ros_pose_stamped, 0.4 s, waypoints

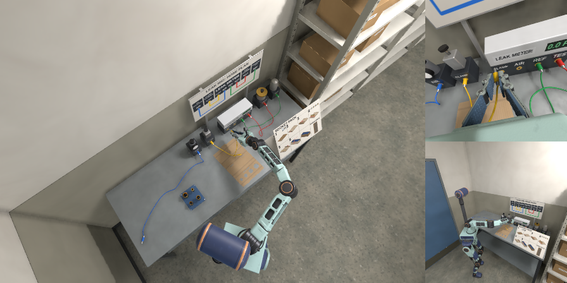R 724 293 1025, 40 70 -60, 86 -51 -2, 14. Base. Camera -28 107 2737, 34 17 -92, 31 -95 -6
pose: {position: {x: 0.7240, y: 0.2930, z: 1.0247}, orientation: {x: -0.778, y: -0.438, z: -0.385, w: 0.232}}
gripper: {position: 0.0144}
base: {forward: 0.0000, left: 0.0000, turn_left: 0.000}

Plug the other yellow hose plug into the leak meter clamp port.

pose: {position: {x: 0.7381, y: 0.3055, z: 0.9579}, orientation: {x: -0.813, y: -0.423, z: -0.354, w: 0.189}}
gripper: {position: 0.0000}
base: {forward: -0.0002, left: 0.0001, turn_left: 0.000}
